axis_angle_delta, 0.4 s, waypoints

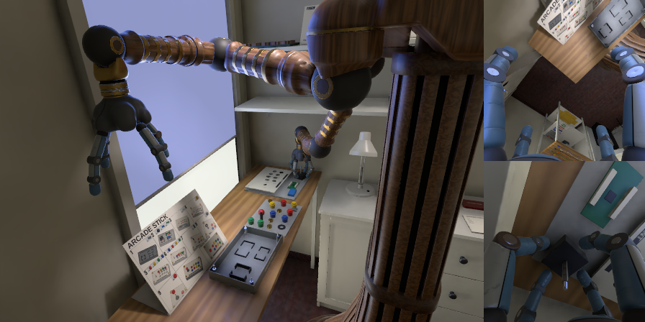R 463 -726 892, 0 0 -100, 97 -26 0, 76, tips 0 -48 179, 47 0 179, 0 47 179, -47 0 179. L 526 485 1450, 0 0 -100, 0 -100 0, 195, tips 0 110 179, 110 0 179, 0 -110 179, -110 0 179. Base. Camera -27 914 1722, 45 -80 -39, -88 -47 -7

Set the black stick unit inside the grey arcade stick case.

right position: 0.0 0.0 0.0; rotation: -0.55 -0.08 -0.83 0.6; gripper: 6.6; thumb: 0.0 0.6 0.0; index: -0.5 0.0 0.0; middle: 0.0 -0.5 0.0; ring: 0.5 0.0 0.0
left position: 0.0 0.0 0.0; rotation: -0.67 -0.74 0.07 0.1
base: 0.0 0.0 0.0
